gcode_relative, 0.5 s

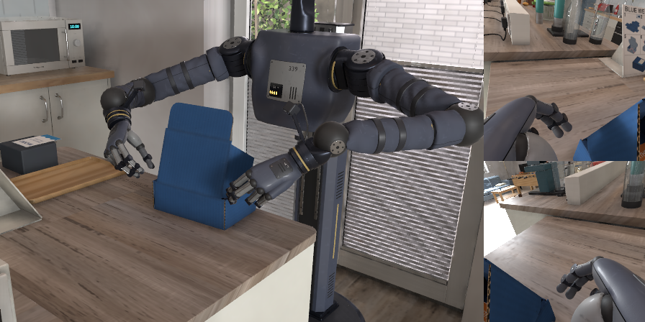R 584 -84 967, -22 66 -72, 95 31 0, 38, tips 15 20 125, 24 74 126, 6 74 125, -10 40 66, -22 39 60. L 548 196 968, -4 -70 -72, -100 5 0, 39, tips 15 -20 124, 24 -74 125, 6 -74 125, -10 -40 66, -21 -39 60. Base. Camera 1328 833 1379, -73 -60 -32, -64 77 2

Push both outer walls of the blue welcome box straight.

T1 G91 G1 X-33.6 Y10.6 Z-42.7 A0.5 B0.3 C-15.7 S38.7
T2 G91 G1 X-30.6 Y-19.6 Z-43.5 A-0.7 B0.2 C16.0 S39.2
